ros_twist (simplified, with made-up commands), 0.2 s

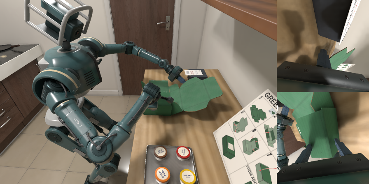R 448 -49 870, 3 64 -77, -3 -77 -64, 76. L 663 212 819, 69 -53 -49, 40 -28 87, 0. Base. Camera 453 -740 1417, -10 82 -57, 100 8 -6

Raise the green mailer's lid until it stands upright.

right_twist: {linear: {x: 0.000, y: 0.000, z: 0.000}, angular: {x: 0.00, y: 0.00, z: 0.00}}
right_gripper: {position: 0.076}
left_twist: {linear: {x: 0.036, y: -0.088, z: 0.055}, angular: {x: -0.03, y: 0.00, z: 0.00}}
left_gripper: {position: 0.000}
cmd_vel: {linear: {x: 0.000, y: 0.000}, angular: {z: 0.00}}
